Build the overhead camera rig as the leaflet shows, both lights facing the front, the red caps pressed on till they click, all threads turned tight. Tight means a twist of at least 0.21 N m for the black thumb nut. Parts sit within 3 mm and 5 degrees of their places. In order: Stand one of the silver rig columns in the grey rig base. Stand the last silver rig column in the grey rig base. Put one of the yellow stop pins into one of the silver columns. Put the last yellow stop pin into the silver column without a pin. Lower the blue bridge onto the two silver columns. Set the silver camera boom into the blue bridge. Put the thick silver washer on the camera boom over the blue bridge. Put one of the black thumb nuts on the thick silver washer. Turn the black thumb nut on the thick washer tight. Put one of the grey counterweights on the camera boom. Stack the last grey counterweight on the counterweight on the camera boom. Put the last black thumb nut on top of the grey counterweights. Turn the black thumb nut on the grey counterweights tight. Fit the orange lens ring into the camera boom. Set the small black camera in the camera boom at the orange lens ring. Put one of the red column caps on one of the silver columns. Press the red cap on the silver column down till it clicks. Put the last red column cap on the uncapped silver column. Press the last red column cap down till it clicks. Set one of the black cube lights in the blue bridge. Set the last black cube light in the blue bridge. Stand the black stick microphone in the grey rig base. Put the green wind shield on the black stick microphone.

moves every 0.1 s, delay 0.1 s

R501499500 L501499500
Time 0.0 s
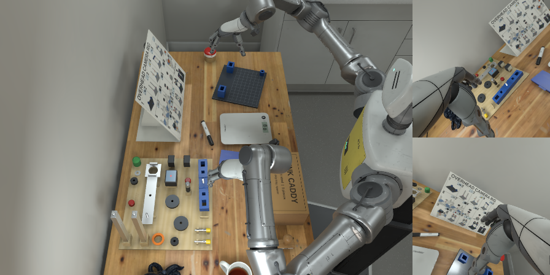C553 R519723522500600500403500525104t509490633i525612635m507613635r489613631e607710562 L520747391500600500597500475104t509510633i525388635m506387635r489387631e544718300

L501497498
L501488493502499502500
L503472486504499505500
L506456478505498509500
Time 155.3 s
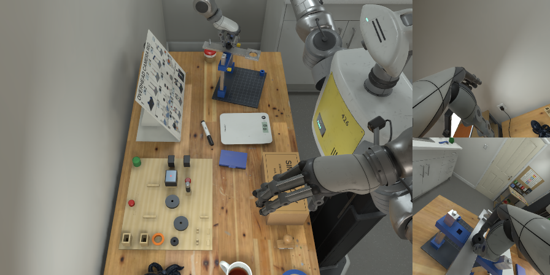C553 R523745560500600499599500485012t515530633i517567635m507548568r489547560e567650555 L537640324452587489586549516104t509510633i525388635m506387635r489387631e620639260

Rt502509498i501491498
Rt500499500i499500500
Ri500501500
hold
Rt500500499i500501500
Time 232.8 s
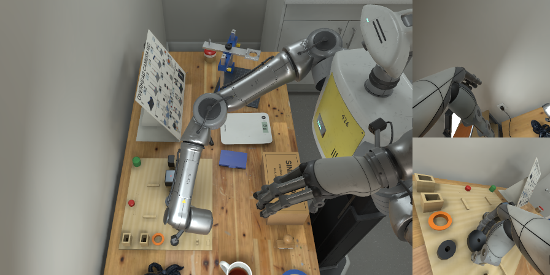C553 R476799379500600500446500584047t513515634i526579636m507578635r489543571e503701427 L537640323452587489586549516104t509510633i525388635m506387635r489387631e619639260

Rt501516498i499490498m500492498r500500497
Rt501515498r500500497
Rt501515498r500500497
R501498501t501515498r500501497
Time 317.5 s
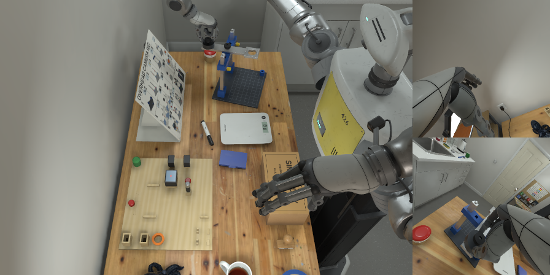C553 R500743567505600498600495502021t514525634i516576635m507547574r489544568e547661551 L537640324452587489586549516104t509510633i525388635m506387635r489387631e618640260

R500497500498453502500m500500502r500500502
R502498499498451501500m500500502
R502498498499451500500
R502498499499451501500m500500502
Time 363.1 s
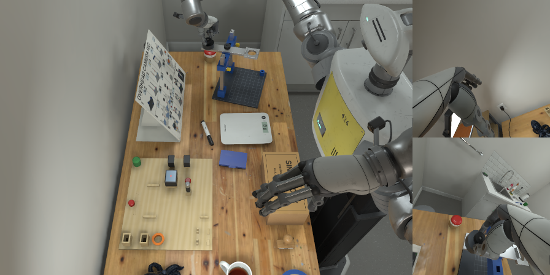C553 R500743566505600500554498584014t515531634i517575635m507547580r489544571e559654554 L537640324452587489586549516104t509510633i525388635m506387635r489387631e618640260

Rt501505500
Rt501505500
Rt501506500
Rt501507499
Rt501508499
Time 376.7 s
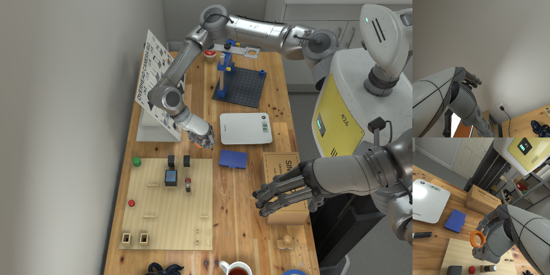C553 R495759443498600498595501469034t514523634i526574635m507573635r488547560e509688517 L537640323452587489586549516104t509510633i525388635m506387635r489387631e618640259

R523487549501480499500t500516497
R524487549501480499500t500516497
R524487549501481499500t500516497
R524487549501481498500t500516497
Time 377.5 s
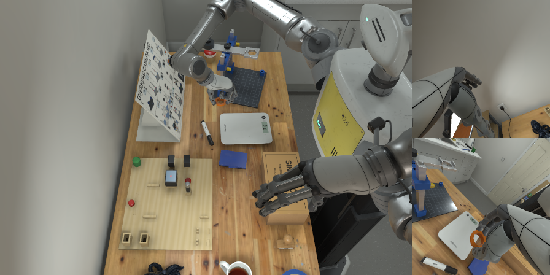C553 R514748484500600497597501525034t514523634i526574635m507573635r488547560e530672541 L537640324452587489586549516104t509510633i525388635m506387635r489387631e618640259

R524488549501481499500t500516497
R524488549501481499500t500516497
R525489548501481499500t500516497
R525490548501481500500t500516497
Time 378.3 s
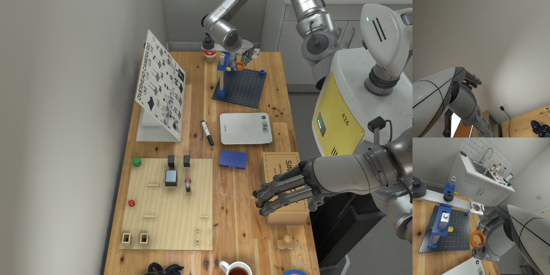C553 R534739525502600497569501573034t514523634i526574635m507573635r488547560e567649555 L537640324452587489586549516104t509510633i525388635m506387635r489387631e618640259

R525494549501481500500t500516497e552472495
R525497547501481500500t500516497
R524502546501482500500t500516497
R520507538501485499500t500516497
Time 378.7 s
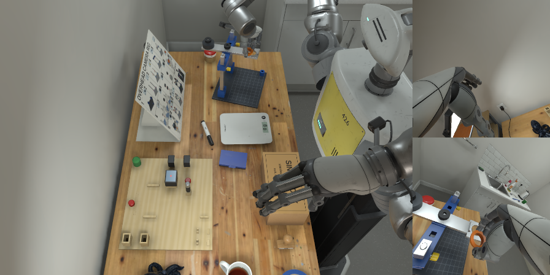C553 R544738546503600498546501589034t514523634i526574635m507573635r488547560e589636553 L537640324452587489586549516104t509510633i525388635m506387635r489387631e618640260

R513513523501490500500t500516497
R506513510501495500500t500516496
R502507503t500516496
Rt500516496
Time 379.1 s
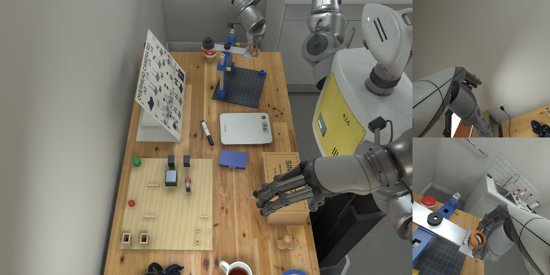C553 R548743554504600499534500594034t514523634i526574635m507573635r488547560e595632551 L537640324452587489586549516104t509510633i525388635m506387635r489387631e618640259

Rt500516497
Rt500516497
Rt500516497
Rt500516497
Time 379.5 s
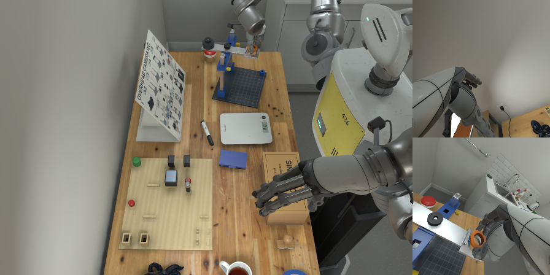C553 R548743554504600499535500594034t514523634i526574635m507573635r488547560e594632551 L537640324452587489586549516104t509510633i525388635m506387635r489387631e618640260

R500500498t500516497
Rt500516497
Rt500516497
Rt500516497
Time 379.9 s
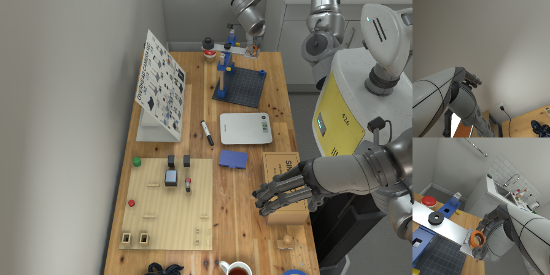C553 R548743554504600499535500594034t514523634i526574635m507573635r488547560e594633551 L537640324452587489586549516104t509510633i525388635m506387635r489387631e618640260

Rt500516497
R502500500t500516497
R502501499t500516497
R501503498t500516496i499493499
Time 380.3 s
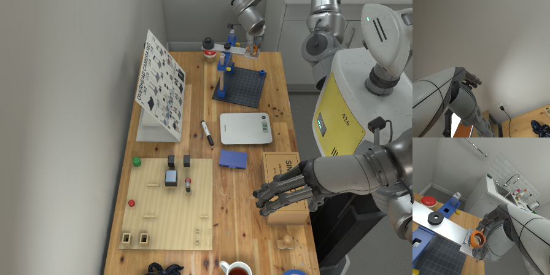C553 R548744554504600499535500594034t514523634i526574635m507573635r488547560e594633551 L537640324452587489586549516104t509510633i525388635m506387635r489387631e618640260

R501504498t500516496
R502504499t500516497
R502504500t500516496
R502505499t500516497
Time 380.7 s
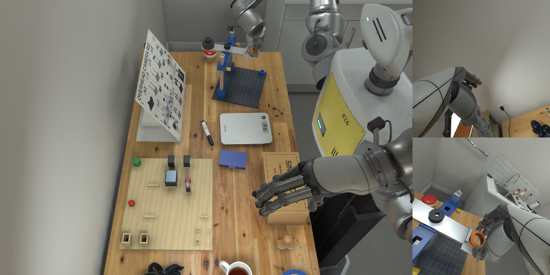C553 R548746553504600499535500594034t514523634i526575636m507573635r488547560e593634552 L537640324452587489586549516104t509510633i525388635m506387635r489387631e618640260

R502505499t500516497
R501504500t500516497
R501503500t500516496
Rt500516496m499493498
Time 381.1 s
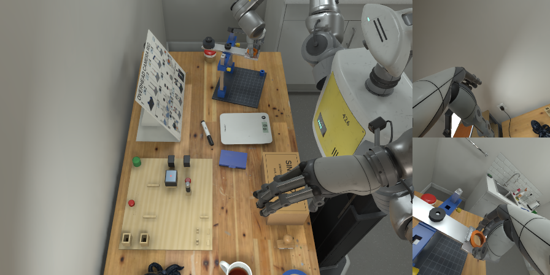C553 R549747553504600499535499594034t514523634i526574636m507573635r488547560e591634552 L537640323452587489586549516104t509510633i525388635m506387635r489387631e618640260

R500499500t500516496
Rt500516497
Rt500516497
Rt499516497
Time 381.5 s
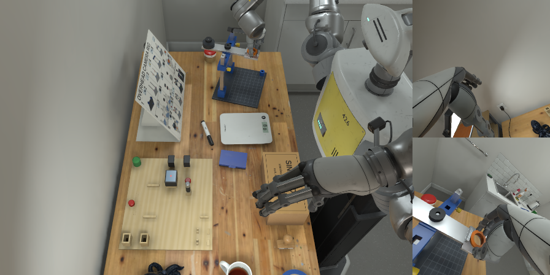C553 R549747553504600499535499594034t514523634i526575636m506573635r488547560e591634552 L537640323452587489586549516104t509510633i525388635m506387635r489387631e618640259

Rt499516497
Rt499516496
R501500500500500500500t499516496
Rt499516496
R501500500t499515497
Rt499515497
Rt499511498i499495499m500495498
Rt500503500i500498500m500498500
Rt500499500i500501500m500501500
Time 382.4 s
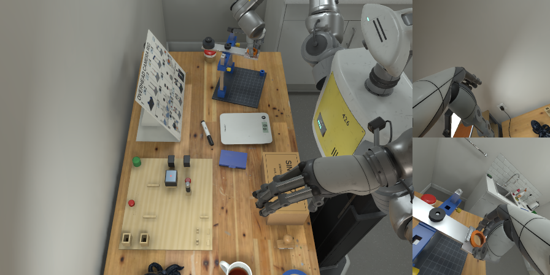C553 R549747553504600500535499594034t514523634i526575636m506573635r488547560e591634552 L537640323452587489586549516104t509510633i525388635m506387635r489387631e618640260

hold
Ri500502500m500501500
Rt500500499i500502500m500501500
Rt500498500i500505500m500504500
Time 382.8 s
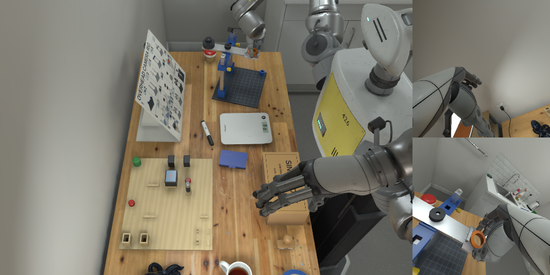C553 R549747553504600500535499594038t514521634i526575636m506574635r488547560e591634552 L537640323452587489586549516104t509510633i525388635m506387635r489387631e618640260

Rt499493500i500511500m500510500r500498504
Rt498491500i500516500m500512500r500499505
Rt498490500i500517499m501512500r500499506
Rt498490500i500510500m501515500r501499506
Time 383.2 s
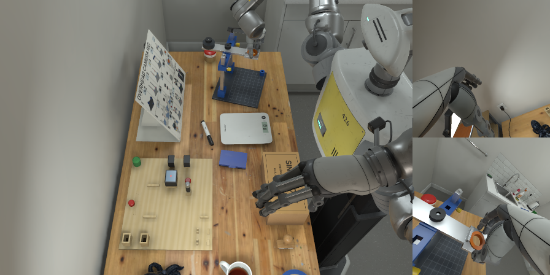C553 R548747553504600499535499594052t513515634i526585636m506582635r489545563e591634552 L537640323452587489586549516104t509510633i525388635m506387635r489387631e618640260

Rt499492500i500505500r501499505
Rt499496500m500506500r501498504
Rt500499500m500501500
R501496499m500499500
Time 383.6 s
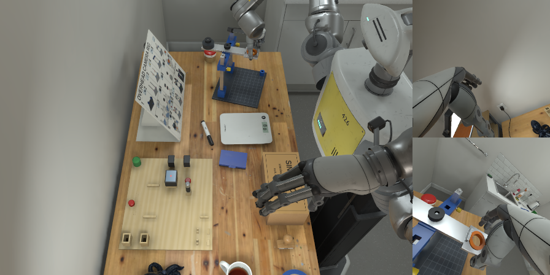C553 R549747553504600499535499594075t511505634i526596635m507597635r489544570e591634552 L537640324452587489586549516104t509510633i525388635m506387635r489387631e618640260

R498486497t500501500r500500501
R494476491499502501500
R486473477499506501500
R478474463500510500500
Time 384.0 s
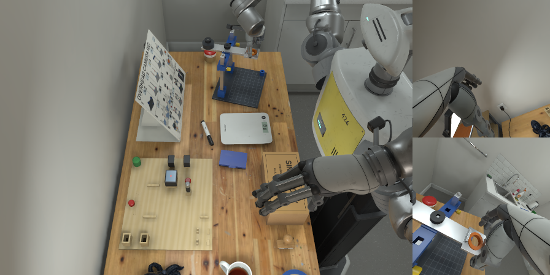C553 R547742552504600499536500593074t511506634i526596635m507596635r490543571e594633551 L537640324452587489586549516104t509510633i525388635m506387635r489387631e618640260

R472480455500512500500
R470487453500512500500
R469495452500512500500
R470500451500512500500
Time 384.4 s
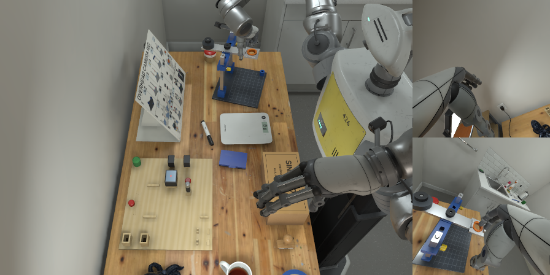C553 R536733535502600499550500586074t511506634i526596635m507596635r490543571e581639554 L537640323452587489586549516104t509510633i525388635m506387635r489387631e618640260

R471505451500512500500
R471509451500512500500
R471514451500512500500e437534484
R472517453500512500500
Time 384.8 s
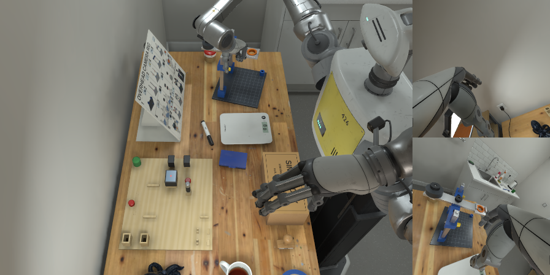C553 R523735514502600499565499576074t511506634i526596635m507596635r490543571e556654553 L537640324452587489586549516104t509510633i525388635m506387635r489387631e618640260

R472519454500512501500
R473521454499512501500
R474522455499512501500e454523468
R474523456500512501500e457520467
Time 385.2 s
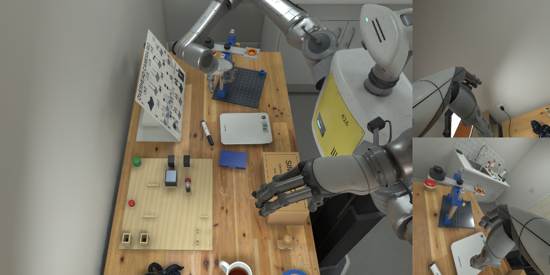C553 R511743494502600499578499563074t511506634i526596635m507596635r490543571e533668543 L537640323452587489586549516104t509510633i525388635m506387635r489387631e618639260

R474524456500512501500e462523466
R474526456500512501500
R474527457499511502500
R474527457499511502500
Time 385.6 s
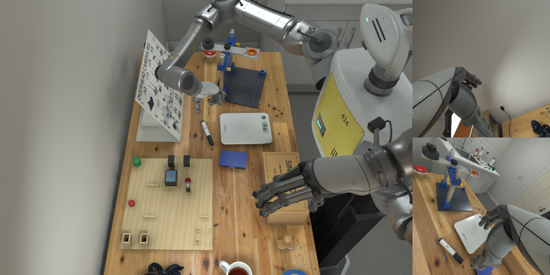C553 R499753475502600500588498548074t511506634i526596635m507596635r490543571e516678528 L537640323452587489586549516104t509510633i525388635m506387635r489387631e618639260

R474526457499512502500
R474526457500512501500
R474525457500512501500
R474525457500512502500
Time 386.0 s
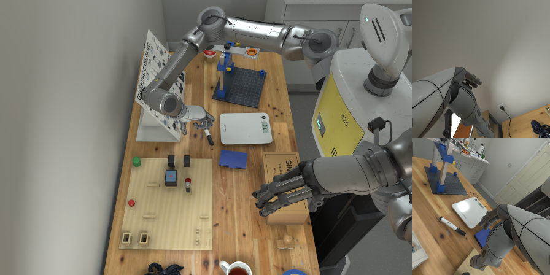C553 R487764457502600500595498532074t511506634i526596635m507596635r490543571e506689512 L537640323452587489586549516104t509510633i525388635m506387635r489387631e618639260

R474524457500512503500
R473522456499512502500
R472519455499512502500
R473516457500511502500
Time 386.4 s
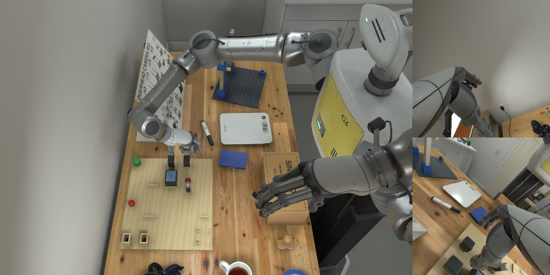C553 R476775438501600500599499515074t511506634i526596635m507596635r490543571e499699492 L537640323452587489586549516104t509510633i525388635m506387635r489387631e618639260

R478511465500509503500
R484507474500507503500
R492503488
hold
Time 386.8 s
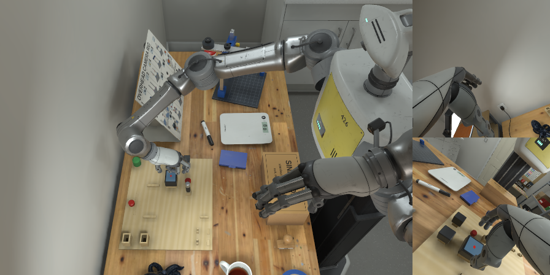C553 R466780422500600501600500501074t511506634i526596635m507596635r490543571e497704473 L537641323452587489586549516104t509510633i525388635m506387635r489387631e618639260

R500499503499500501500
hold
R501500501
hold
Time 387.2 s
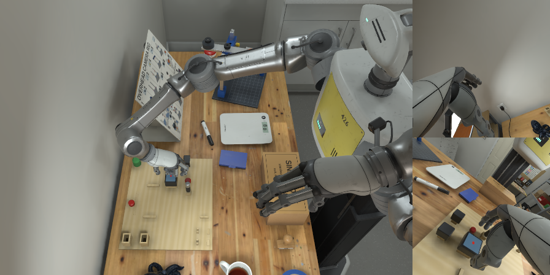C553 R465780421500600500600500500074t511506634i526596635m507596635r490544571e497704472 L537640323452587489586549516104t509510633i525388635m506387635r489387631e618639260

hold
R501499502
hold
hold
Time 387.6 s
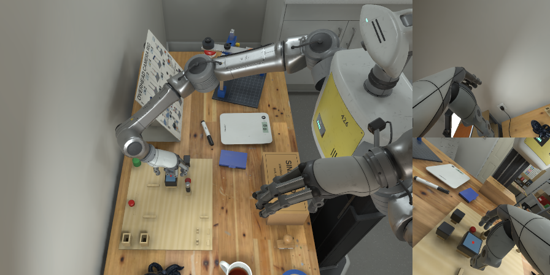C553 R465780421499600501600501500074t511506634i526596635m507596635r490544571e497704472 L537640323452587489586549516104t509510633i525388635m506387635r489387631e618640260

hold
hold
R501501501
R502506501t501504500i500496500m500496500
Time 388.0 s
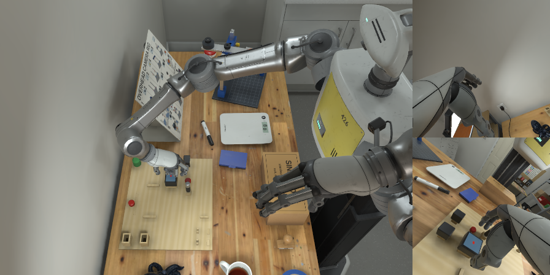C553 R465780421499600500600501500074t511506634i526596635m507596635r490543571e497704472 L537640323452587489586549516104t509510633i525388635m506387635r489387631e618640260

R503512502t501505500i500495500m500495500
R502515502t501505500i500495500m500495500
R502515502t501505500i500495500m500495500
R502513501499500500500t501504500i500495500m500495500
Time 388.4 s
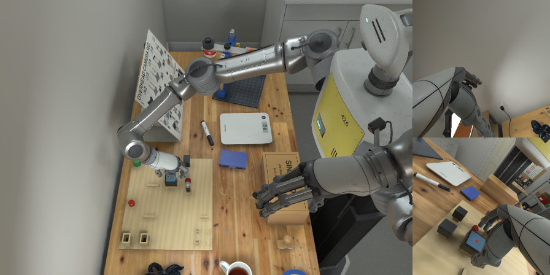C553 R466786421500600500600500500064t512511634i526591635m507591635r490543571e498706471 L537640323452587489586549516104t509510633i525388635m506387635r489387631e618640260

R501511501t501504500i500495500m500495500
R501509501t501504500i500495500m500495500
R502507501t501504500i500495500m500495500
Rt501504500i500495500m500495500
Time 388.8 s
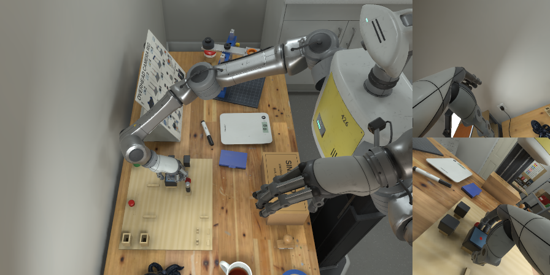C553 R466791421500600500600500500053t513516634i526585635m507585635r490544571e499709468 L537640323452587489586549516104t509510633i525388635m506387635r489387631e618639260

R501500502t501504500i500495500m500495500
Rt501504500i500495500m500495500
Ri500495500m500495500
Rt500499500i500498500m500498500
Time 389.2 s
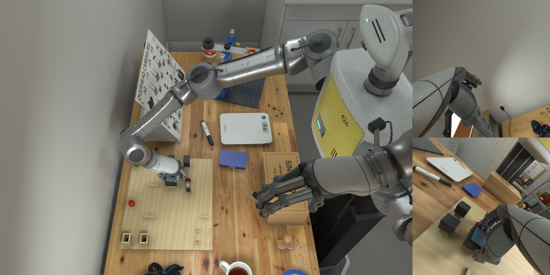C553 R466791421500600500600500500043t513519634i526579636m507579635r490544571e499710468 L537640323452587489586549516104t509510633i525388635m506387635r489387631e618639260

Rt501511499i499495499m500496499r500500499
Rt502523495i499490498m500491497r500500497
Rt503533491i498486496m499486495
Rt503531491r500500497
Rt503531491i498483496m499484494r500500497
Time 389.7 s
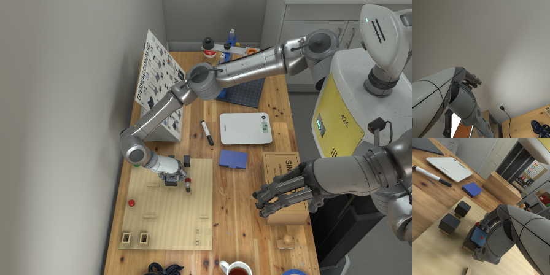C553 R466791421500600500600500500040t514522634i526578635m507578635r490544569e499710468 L537640323452587489586549516104t509510633i525388635m506387635r489387631e618639260

Rt503531491r500500497
Rt502531491r500500497
Rt502531491m500484495r500500497
Rt502531491r500501497
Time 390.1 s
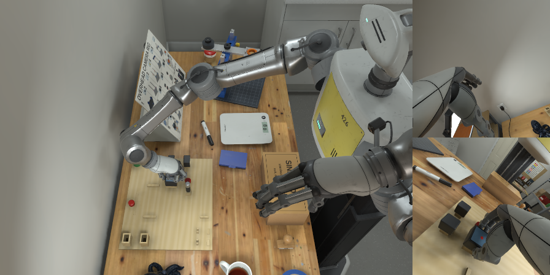C553 R466791421500600500600500500039t514522634i526577635m506577635r490544566e499710468 L537640323452587489586549516104t509510633i525388635m506387635r489387631e618639260

Rt502531491r500501497
Rt502531491
Rt502531491r499501498
Rt502531491
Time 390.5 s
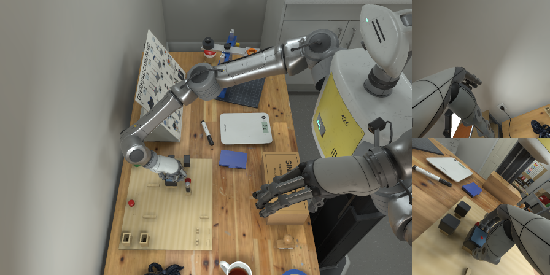C553 R466791421500600500600500500039t514522634i526577635m507577635r490545562e499710468 L537640323452587489586549516104t509510633i525388635m506387635r489387631e618639260

R502492502t502531491r500501499
R502481502t502531491r500501499
R504470507500501500500t502531491
R510463516t502531491
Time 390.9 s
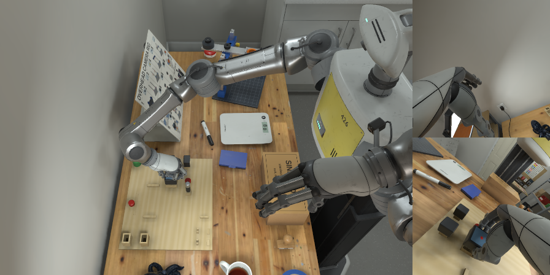C553 R466786422499600500600501500039t514522634i526577635m507577635r489546560e498708470 L537640323452587489586549516104t509510633i525388635m506387635r489387631e618640260

R517461527500502499500t502531491
R523464537t502531491
R527470543500503498500t502531491
R528473544500503498500t502531491
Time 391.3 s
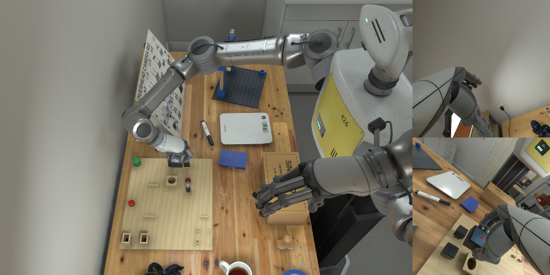C553 R473771434499600500600501497039t514522634i526577635m507577635r489546560e499699489 L537640323452587489586549516104t509510633i525388635m506387635r489387631e618640260

R528474545500503498500t502531491
R528475545500503498500t502531491
R529476545t502531491
R529478545500502498500t502531491
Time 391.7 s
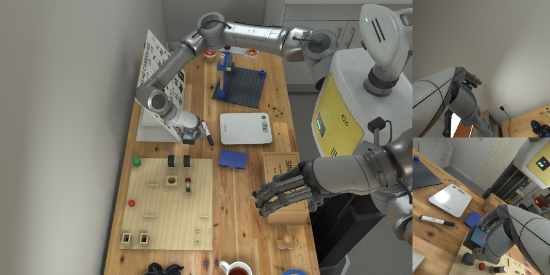C553 R484761452500600500600500493039t514522634i526577635m507577635r489546560e506692512 L537640323452587489586549516104t509510633i525388635m506387635r489387631e618640259

R529478546500503498500t502531491
R529479546500503498500t502531491
R529479546500503498500t502531491
R530480546500503498500t502531491
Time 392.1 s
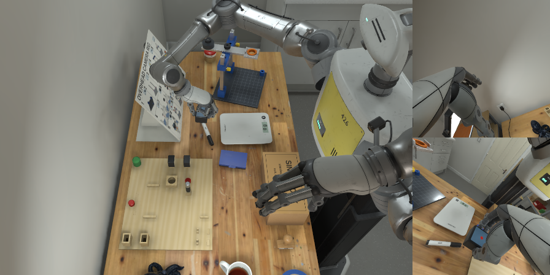C553 R496752472501600500599499489039t514522634i526577635m507577635r489546560e519683531 L537640324452587489586549516104t509510633i525388635m506387635r489387631e618640259

R529480546500502499500t502531491
R530480546500502499500t502531491
R530481546500503499500t502531491
R530482546500503499500t502531491
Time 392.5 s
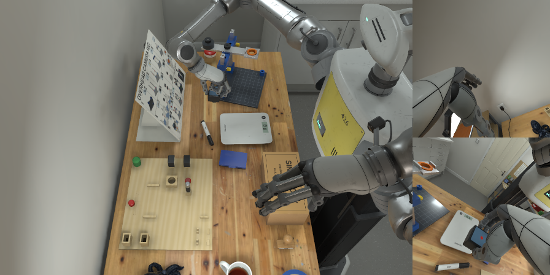C553 R508744491501600500599499486039t514522634i526577635m507577635r489546560e536672546 L537640324452587489586549516104t509510633i525388635m506387635r489387631e618640259

R530482547500503498500t502531491
R530482547t502531491
R530483546500502499500t502531491
R530484546500503499500t502531491
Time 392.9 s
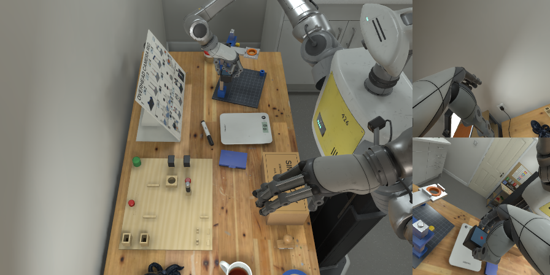C553 R521737511502600499598498482039t514522634i526577635m507577635r489546560e556658554 L537640324452587489586549516104t509510633i525388635m506387635r489387631e618640259

R530485546501503499500t502531491
R530486546501503499500t502531491
R530487546t502531491
R530489547501502499500t502531491e532477495
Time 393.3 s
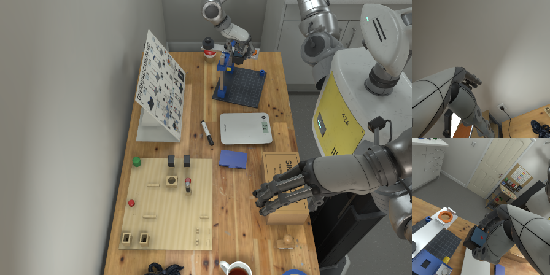C553 R533731531503600499597497478039t514522634i526577635m507577635r489546560e574644555 L537640324452587489586549516104t509510633i525388635m506387635r489387631e618640259

R531493546501503499500t502531491e527481494
R530499545t502531491
R525507536501502500500t502531491
R515514519t501531491
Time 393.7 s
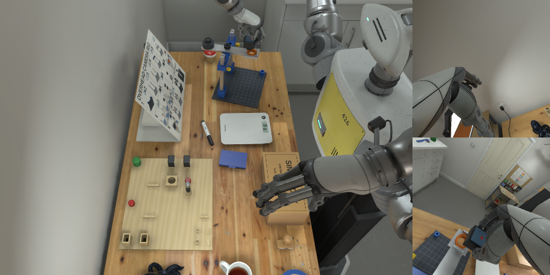C553 R546730551504600499597496474039t514522634i526577635m507577635r489546560e586635552 L537640324452587489586549516104t509510633i525388635m506387635r489387631e618640260

R506513506t501531491
R501506501t501531491
Rt501532491
Rt501531491
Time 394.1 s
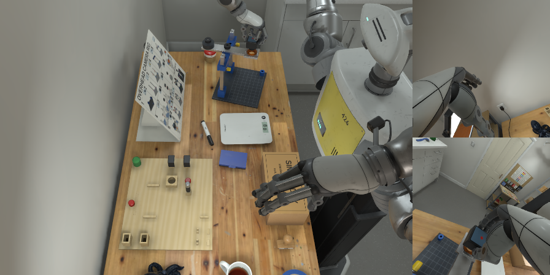C553 R547734554504600499596496474039t514522634i526577635m507577635r489546560e586635552 L536640324452587489586549516104t509510633i525388635m506387635r489387631e618640260

Rt501531491
R502499499500500500500t501532491i499484496
Rt501532491
R501500497t501532491
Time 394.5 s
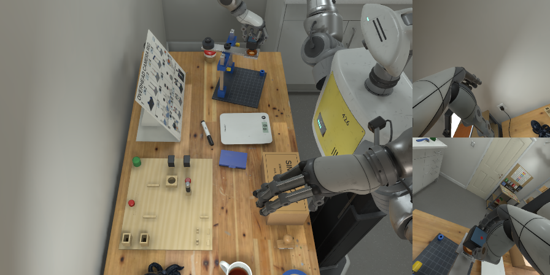C553 R548734554504600499596496474039t514522634i526577635m507577635r489546560e586635552 L537640324452587489586549516104t509510633i525388635m506387635r489387631e618640260

Rt501532491
Rt501532491
Rt501532491
Rt501532491
Rt502532491
R501500498t502532491
